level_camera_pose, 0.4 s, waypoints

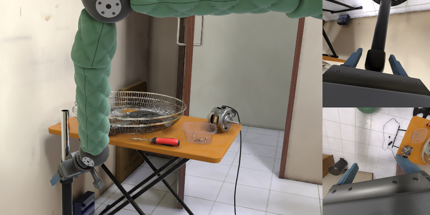R 628 -57 1439, 0 100 0, -100 0 -8, 110. L -294 545 1157, -55 66 52, -69 0 -73, 77. Camera 1093, 1 25 97, 100 -4 0
R657486610500600500400500492110 L427636539445566552431500427077

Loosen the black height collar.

L427636539445565552432500427071
